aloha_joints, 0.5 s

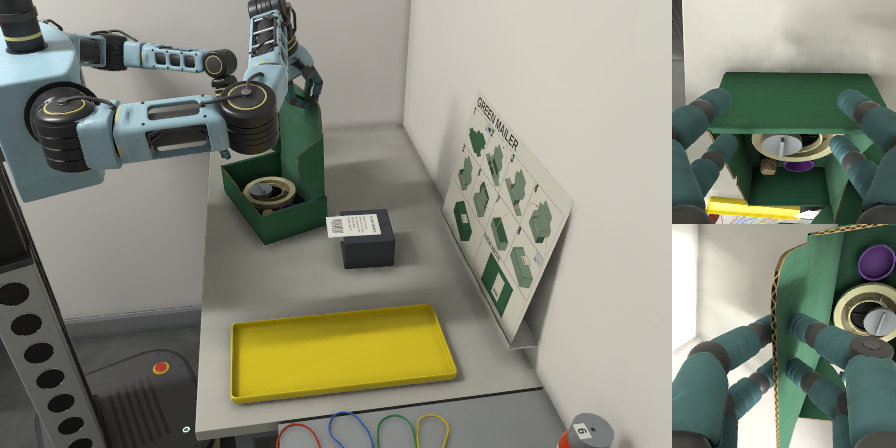R joints 90 25 -74 90 72 -92 -120, 568 -62 1076, 37 7 -93, -93 -1 -37, 0, tips 18 -4 131, 19 9 130, -19 7 130, -19 -6 130. L joints 56 49 -67 101 82 -76 -135, 473 149 878, 1 -34 -94, 100 0 1, 70, tips 18 43 131, 19 -43 131, -19 -43 131, -19 43 131. Torso joints 705. Base. Camera 31 -1159 1615, 39 71 -59, 87 -49 -1
[0.986, 0.863, -1.166, 1.761, 1.432, -1.324, -2.350, 0.62, 0.018, 0.043, 0.131, 0.019, -0.043, 0.131, -0.019, -0.043, 0.131, -0.019, 0.043, 0.131, 1.564, 0.443, -1.292, 1.565, 1.253, -1.603, -2.089, 0.00, 0.018, -0.004, 0.131, 0.019, 0.009, 0.130, -0.019, 0.007, 0.130, -0.019, -0.006, 0.130, 0.705, 0.000, 0.000, 0.000]

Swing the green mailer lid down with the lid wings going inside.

[0.978, 0.836, -1.186, 1.742, 1.410, -1.301, -2.343, 0.63, 0.018, 0.043, 0.131, 0.019, -0.043, 0.131, -0.019, -0.044, 0.131, -0.019, 0.043, 0.131, 1.592, 0.491, -1.341, 1.671, 1.227, -1.558, -2.020, 0.00, 0.018, 0.016, 0.118, 0.019, -0.021, 0.112, -0.019, -0.021, 0.112, -0.019, 0.021, 0.112, 0.702, 0.000, 0.000, 0.000]
